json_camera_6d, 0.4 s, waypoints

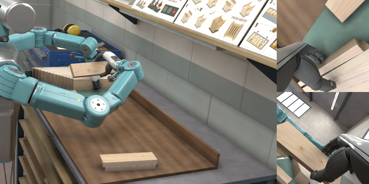R -169 -108 1864, -55 35 76, -31 -93 21, 51, tips 15 12 125, 20 79 125, 4 79 125. L -238 -60 2182, -18 32 93, -44 -87 22, 62, tips 15 -9 125, 22 -85 126, 5 -86 125. Base. Camera 696, 10 -95 -31
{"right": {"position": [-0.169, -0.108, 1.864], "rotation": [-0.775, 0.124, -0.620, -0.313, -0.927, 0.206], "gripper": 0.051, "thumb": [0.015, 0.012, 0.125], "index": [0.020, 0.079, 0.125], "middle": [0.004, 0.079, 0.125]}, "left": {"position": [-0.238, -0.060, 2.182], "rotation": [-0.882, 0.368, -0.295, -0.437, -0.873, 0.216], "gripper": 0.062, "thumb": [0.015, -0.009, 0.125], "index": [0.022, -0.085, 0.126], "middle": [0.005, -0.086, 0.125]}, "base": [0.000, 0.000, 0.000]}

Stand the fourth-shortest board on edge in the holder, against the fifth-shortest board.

{"right": {"position": [-0.169, -0.108, 1.864], "rotation": [-0.775, 0.122, -0.620, -0.312, -0.927, 0.207], "gripper": 0.037, "thumb": [0.017, 0.053, 0.113], "index": [0.020, 0.053, 0.119], "middle": [0.004, 0.063, 0.121]}, "left": {"position": [-0.239, -0.062, 2.187], "rotation": [-0.882, 0.369, -0.295, -0.437, -0.873, 0.215], "gripper": 0.062, "thumb": [0.015, -0.008, 0.125], "index": [0.021, -0.085, 0.126], "middle": [0.004, -0.086, 0.125]}, "base": [0.000, 0.000, 0.000]}
